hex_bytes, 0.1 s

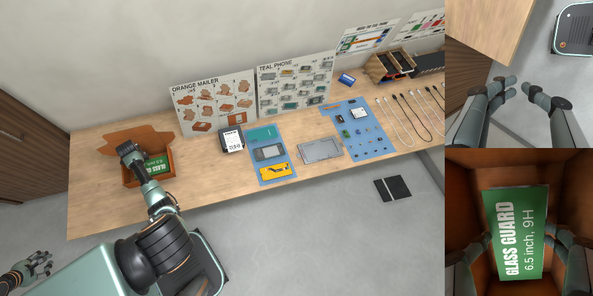R -419 1057 351, 0 100 1, -26 -1 97, 84, tips 0 -53 145, 12 48 147, -12 48 147. L -723 950 -73, -9 95 29, 56 29 -78, 6, tips 0 12 145, 12 -11 146, -12 -11 147. Base. Camera 1094, -3 92 39, 100 3 0

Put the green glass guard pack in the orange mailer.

8008008008008008007168007A680080084D80080084D80080F7FA7FD8037FD810F22800800800800800800800800800800800800
